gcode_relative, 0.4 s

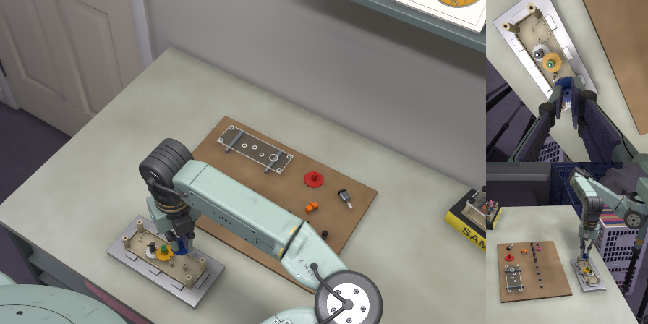R 518 204 109, 1 -1 -100, 93 -37 1, 11. Base. Camera 148 -277 1148, 46 40 -80, 66 -75 1

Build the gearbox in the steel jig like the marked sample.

G91 G1 X-16.3 Y10.2 Z-19.6 A0.0 B0.0 C0.0 S0.0
